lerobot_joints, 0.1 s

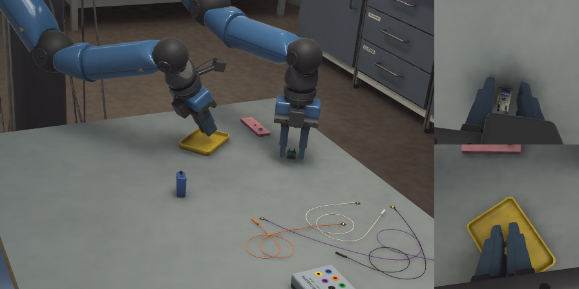R joints -28 36 72 28 -95 118, 560 160 41, -5 50 -86, 99 10 0, 9. L joints 6 56 36 0 -92 -47, 717 284 25, 0 0 -100, -65 -76 0, 31. Torso joints 630. Camera 1808 -675 741, -74 51 -44, 54 84 6
{"right_j1.pos": -28.3, "right_j2.pos": 36.0, "right_j3.pos": 71.8, "right_j4.pos": 27.8, "right_j5.pos": -94.6, "right_j6.pos": 117.9, "right_grip.pos": 9, "left_j1.pos": 6.2, "left_j2.pos": 56.3, "left_j3.pos": 35.9, "left_j4.pos": 0.1, "left_j5.pos": -92.3, "left_j6.pos": -46.9, "left_grip.pos": 33, "t1.pos": 630.2}

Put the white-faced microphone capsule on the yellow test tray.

{"right_j1.pos": -28.3, "right_j2.pos": 35.5, "right_j3.pos": 70.4, "right_j4.pos": 27.7, "right_j5.pos": -92.9, "right_j6.pos": 117.1, "right_grip.pos": 8, "left_j1.pos": 6.8, "left_j2.pos": 56.3, "left_j3.pos": 40.4, "left_j4.pos": 0.1, "left_j5.pos": -96.9, "left_j6.pos": -47.5, "left_grip.pos": 75, "t1.pos": 630.2}
